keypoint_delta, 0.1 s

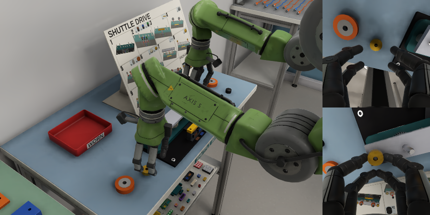R 132 577 915, 0 100 0, -76 0 -65, 24, tips 18 -21 146, 18 19 146, -18 5 145, -18 -6 145. L -13 597 573, 0 100 0, 34 -1 94, 51, tips 18 34 146, 18 -33 146, -18 -32 146, -18 33 146. Base. Camera 1530, 1 59 80, 100 -2 0

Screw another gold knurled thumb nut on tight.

R509502504495499477504499522t500511496i500484495m500487492r500514493 L500500500498500493503500506t500497500i500503500m500503500r500497500 B500500500
